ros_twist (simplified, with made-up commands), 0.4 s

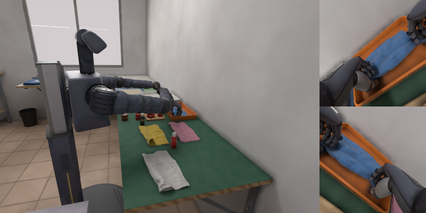R 678 65 26, 2 4 -100, 99 -16 2, 14, tips 15 32 124, 21 61 125, 4 61 125, -13 61 122, -28 63 109. L 729 244 27, 0 -4 -100, -94 34 -2, 16, tips 15 -32 125, 21 -64 124, 4 -61 125, -13 -61 122, -28 -63 109. Base. Camera -89 -931 522, 50 80 -33, 85 -52 3

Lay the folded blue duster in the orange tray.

right_twist: {linear: {x: 0.000, y: 0.000, z: 0.001}, angular: {x: 0.00, y: 0.00, z: 0.00}}
right_gripper: {position: 0.018}
right_thumb: {thumb_x: 0.000, thumb_y: -0.005, thumb_z: 0.000}
right_index: {index_x: -0.003, index_y: 0.005, index_z: 0.001}
right_middle: {middle_x: 0.000, middle_y: 0.003, middle_z: 0.001}
right_ring: {ring_x: 0.000, ring_y: 0.005, ring_z: 0.000}
right_little: {little_x: 0.000, little_y: 0.007, little_z: 0.000}
left_twist: {linear: {x: 0.001, y: 0.000, z: 0.001}, angular: {x: 0.00, y: 0.00, z: 0.00}}
left_gripper: {position: 0.018}
left_thumb: {thumb_x: -0.001, thumb_y: 0.004, thumb_z: 0.002}
left_index: {index_x: 0.000, index_y: 0.000, index_z: 0.004}
left_middle: {middle_x: -0.001, middle_y: -0.004, middle_z: 0.002}
left_ring: {ring_x: 0.000, ring_y: -0.005, ring_z: 0.000}
left_little: {little_x: 0.000, little_y: -0.004, little_z: 0.001}
cmd_vel: {linear: {x: 0.000, y: 0.000}, angular: {z: 0.000}}
